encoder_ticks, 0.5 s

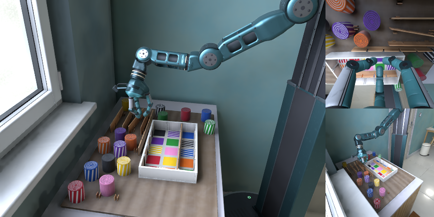R joints 27 48 45 34 -81 119, 595 -191 149, -12 5 -99, -82 -57 7, 16, tips 0 -16 152, 14 8 153, -14 8 152. Torso joints 749. Base. Camera 817 807 707, -27 -84 -46, -96 29 3
2351,2600,2556,2440,1131,3402,16,0,-16,152,14,8,153,-14,8,152,749,0,0,2048

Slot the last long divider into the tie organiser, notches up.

2351,2597,2571,2439,1121,3411,16,0,-16,153,14,8,152,-14,8,153,732,0,0,2048
